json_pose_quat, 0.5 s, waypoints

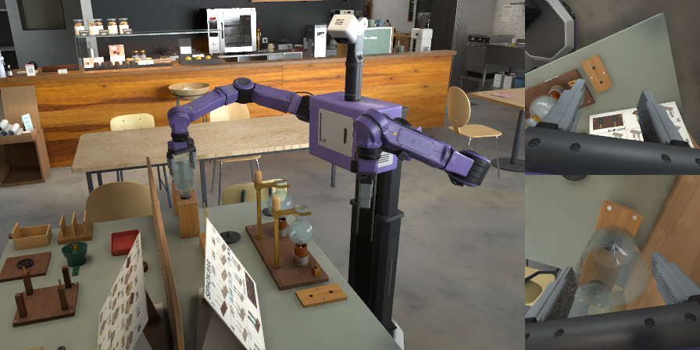R 602 -367 281, 0 -1 -100, 97 26 -1, 93. L 359 420 384, 0 0 -100, 74 67 0, 66. Base. Camera 1216 1296 917, -48 -80 -36, -86 52 -2
{"right": {"position": [0.602, -0.367, 0.281], "rotation": [0.000, -0.608, -0.794, 0.004], "gripper": 0.093}, "left": {"position": [0.359, 0.420, 0.384], "rotation": [0.001, -0.405, -0.914, 0.000], "gripper": 0.066}, "base": [0.000, 0.000, 0.000]}

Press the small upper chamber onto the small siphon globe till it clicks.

{"right": {"position": [0.602, -0.367, 0.274], "rotation": [-0.001, -0.609, -0.794, 0.003]}}
